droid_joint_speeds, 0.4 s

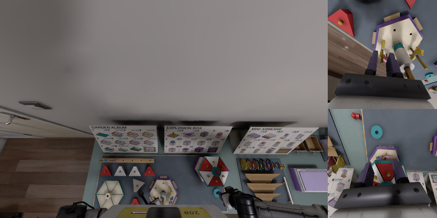R joints -2 74 -91 129 -4 -55 78, 22 -337 214, 0 0 -100, -25 97 0, 48. L joints -11 27 -91 108 -11 -82 -56, -45 57 139, 0 0 -100, 52 -85 0, 24. Torso joints 702. Base. Head 0 69. Camera 216 0 995, 36 0 -93, 0 -100 0

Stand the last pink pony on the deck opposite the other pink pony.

[0.00, 0.00, 0.00, 0.00, 0.00, 0.00, 0.00, 0.49, -0.07, 0.53, 0.36, 0.66, 0.17, -0.07, 0.40, 0.70, 0.000, 0.000, 0.000, 0.000, 0.00, 0.00]
